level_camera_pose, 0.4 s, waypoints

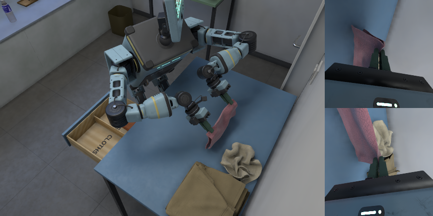R 204 1019 689, 63 65 -43, 53 -76 -36, 4. L 327 1016 861, 63 63 -45, 52 -77 -36, 4. Base. Camera 1962, -2 77 63, 100 3 0
R551755422563565457553424464004 L582754465563563455552423464004 B500500500

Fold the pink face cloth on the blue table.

R546761426565562456552422465002 L577760469565561455551421466002
